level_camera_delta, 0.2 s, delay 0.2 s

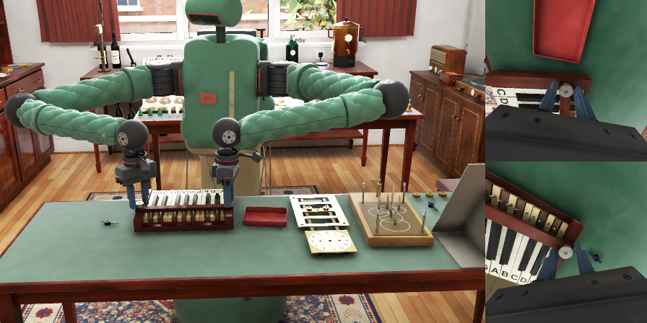R -314 615 1353, 0 100 0, -73 0 -68, 32. L -49 615 1362, 0 100 0, -14 0 -99, 32. Base. Camera 1490, 0 34 94, 100 1 0

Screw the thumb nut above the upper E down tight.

R500500500500500500468 L500500500500500500468 B500500500
